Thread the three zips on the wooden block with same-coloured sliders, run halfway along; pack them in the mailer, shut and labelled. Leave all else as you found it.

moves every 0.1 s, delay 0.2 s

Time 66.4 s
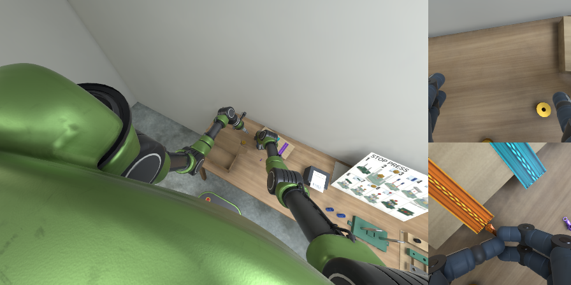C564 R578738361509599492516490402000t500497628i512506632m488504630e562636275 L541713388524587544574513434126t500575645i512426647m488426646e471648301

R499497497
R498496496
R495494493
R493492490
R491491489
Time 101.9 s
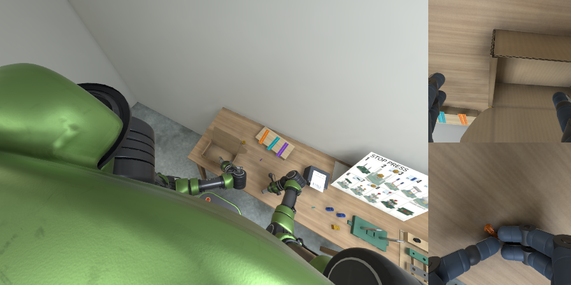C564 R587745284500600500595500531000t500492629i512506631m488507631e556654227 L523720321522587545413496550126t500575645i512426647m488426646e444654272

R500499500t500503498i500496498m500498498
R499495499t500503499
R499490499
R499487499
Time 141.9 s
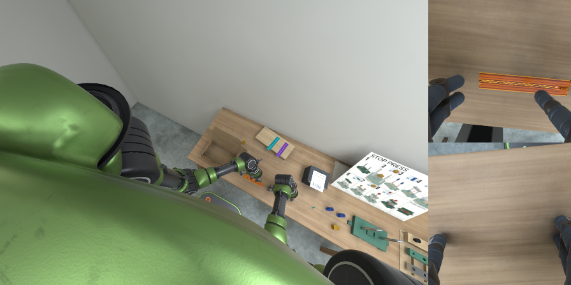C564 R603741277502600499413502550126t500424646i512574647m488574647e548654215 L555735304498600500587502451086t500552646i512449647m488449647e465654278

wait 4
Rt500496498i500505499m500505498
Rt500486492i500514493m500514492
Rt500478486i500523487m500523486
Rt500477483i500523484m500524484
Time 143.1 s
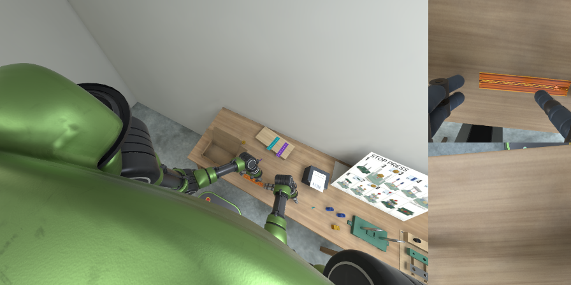C564 R602741277501600499413502549126t500401630i512599632m488599632e548654215 L555735304498600500587502451086t500552646i512449647m488449647e465654278

R498500500m500501499 L500500499
R491503504 L505502496
R485506507 L511505493
R485508507 L515507490
R491508504 L516507489
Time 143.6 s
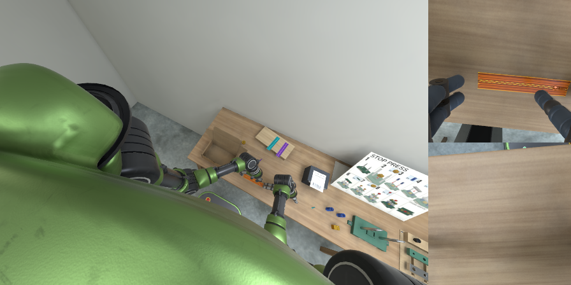C564 R601742278502600499413502549126t500400629i512603629m488602629e548654215 L556735303498600500587502451086t500552646i512449647m488449647e465654279

R496508502 L515506491
R498507500 L512504492
R499506500 L507502495
R499505499
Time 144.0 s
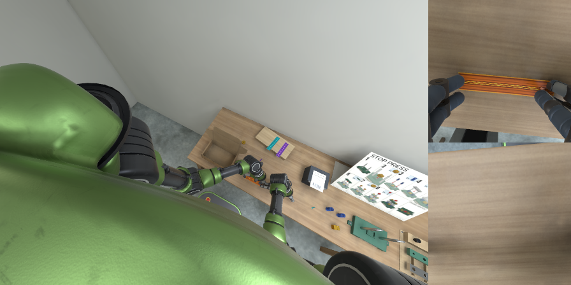C564 R598744279502600499413502549126t500400629i512603629m488602629e549654216 L561738300498600500587502451086t500552646i512449647m488449647e470653280

R499505499
hold
Rt500497498i500498501m500499501 Lt500502499
Rt500496497
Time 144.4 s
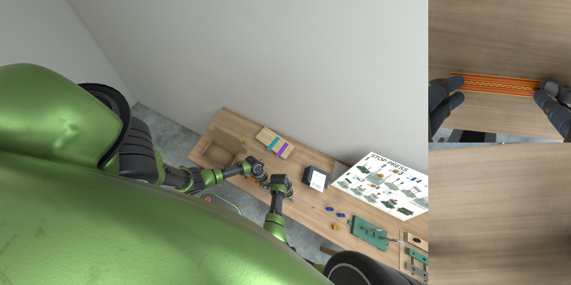C564 R598746280500600500413500549126t500400629i512604628m488603628e549654217 L563738300498600501587502451084t500551646i512449647m488449647e472653280

Rm500498501
Ri500497502m500498502 Lt500503499
L500501499
Rt500501501m500498501 L501502499t500503500
L501503499t500503500
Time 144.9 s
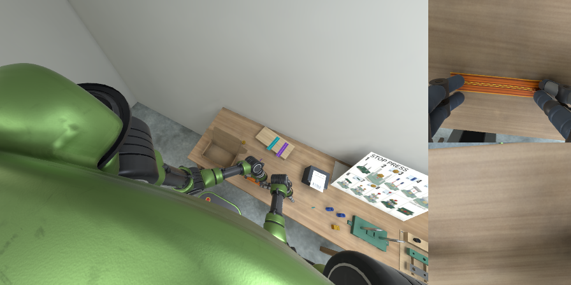C564 R598746280499600501413499548126t500396626i512603628m488603628e550654217 L563738300498600500587502451084t500551645i512449647m488449647e472653280

L501504499t500504500
Rt500501501m500499501 L500504499
Lt500505500
L499503500
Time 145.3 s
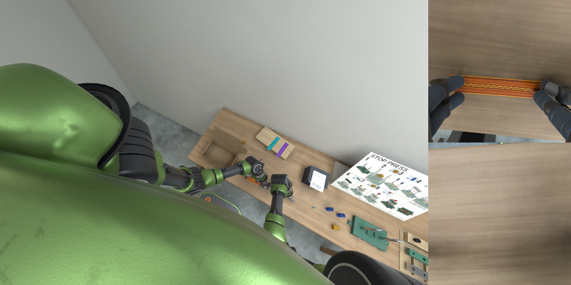C564 R598746280499600501413499548126t500396626i512602629m488601629e550654217 L563739300499600500587501451084t500550645i512449647m488449647e473652280

L497503501t500506500
Ri500499500 L494502503
Rt500501500 L491502504
Ri500499500m500499500 L488501506
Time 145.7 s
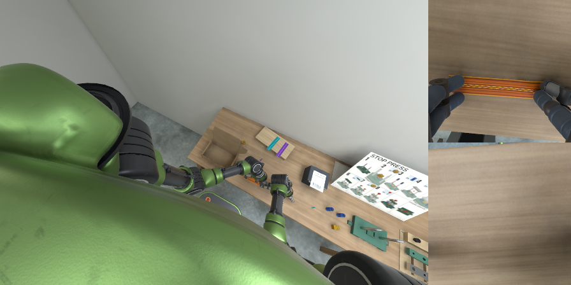C564 R599746280499600501413499549126t500396626i512602629m488602629e550654217 L563739300499600500587501451084t500551645i512449647m488449647e473652280

Ri500499500m500499500 L487500507
Ri500500499 L486500507t500499501
Ri500500499m500501500 L486500507t500497501
Rt500498498i500501499m500501499 L486501507t500496501
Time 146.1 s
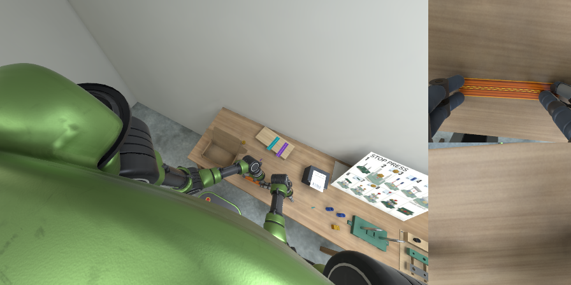C564 R598746280499600501413499549126t500398628i512602629m488602629e550654217 L560740301499600500587501451091t500557645i512449647m488449647e470653280

L486500508t500494501
Rt500497497 L486500508t500493501
L486500507t500493501
Rt500496497 L488501505t500493501
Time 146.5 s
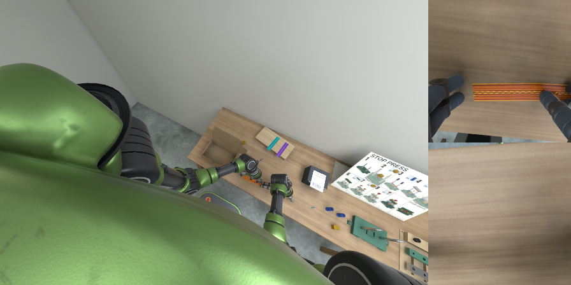C564 R598746280500600500413500549126t500399628i512602629m488603628e550654217 L555740304499600500587501451091t500558645i512449647m488449647e467653279

Rt500496496 L492501503t500493500
Rt500496496 L497500501
Rt500500499 L500498500t500494500
R499500498t500499499 L500495500t500496500
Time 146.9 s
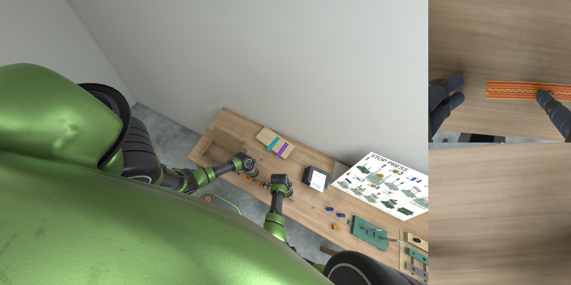C564 R598746280500600500413500549126t500397627i512602628m488602628e550654217 L552739306499600500587501451087t500554646i512449647m488449647e464654279

R499495498 L497490501
R505489496t500497498 L491486504t500499500
R514484491 L484484508
R517484489t500500499 L483486509t500503500
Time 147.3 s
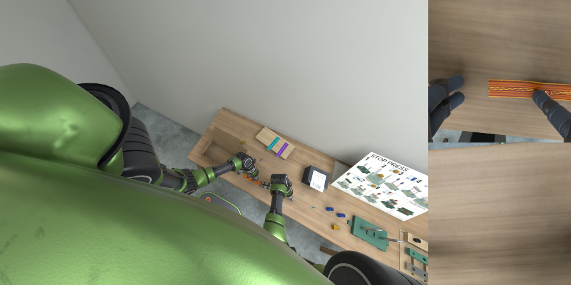C564 R598746280500600500413500549126t500399628i512602628m488602629e549654217 L551739306498600500587501451083t500549646i512449647m488449647e464654278

R512490491t500501500 L488491506
Lt500503500
L498498500t500502500
Rt500497498
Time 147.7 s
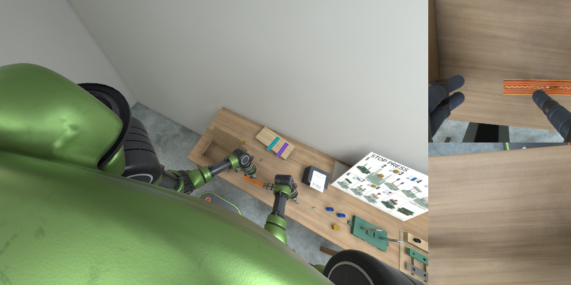C564 R603741277501600499413501549126t500399628i512601630m488601629e548654215 L546734309499600500587501451084t500550646i512449647m488449647e459654276

hold
R500499499t500505504i500495503m500495503 L499500499500502500500t500496500i500504500m500504500
R506498496t500513509i500487509m500487509 L500499499500508499500t500489494i500512493m500512493
R515497492i500487508m500487508 L501499498500516497500t500489493i500512492
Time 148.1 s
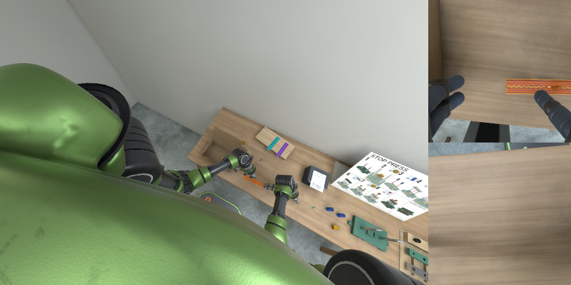C564 R603741277501600499413502549126t500397627i512601630m488601629e548654215 L546733309498600500587502451085t500552646i512449647m488449647e459654276

R528493487500499500500t500510507i500488508m500488508 L503498497500523496500t500487487i500513487m500513487
R539489483500498500500t500510507i500491506m500491506 L504499496499528496500t500488488i500512489m500512489
R544485481500497500500t500513508i500487508m500487508 L506501495500533496500t500488491i500511492m500511492
R543484481500497500500t500513508i500488507m500488507 L508502494500538496500t500489495i500510496m500510496
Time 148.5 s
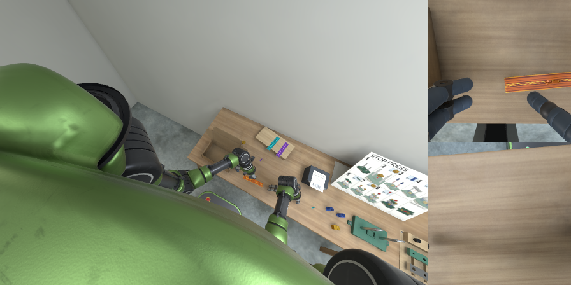C564 R608740275501600499413501549126t500410636i512588638m488588638e548654216 L547733309501600501579500439060t500540639i512463639m488462639e460654277

R535485485500497499500t500505502i500495502m500495502 L509502492501542496500t500491498i500509498m500509498
R526488489t500502501i500498501m500498501 L510502492501543497500t500488499i500511499m500512499
R515493493500498499500t500503501i500498501m500498501 L509503492502544497500t500497499i500502499m500503499
Rt500510504i500493503m500493503 L509503492502544497500t500498500i500502500m500503500
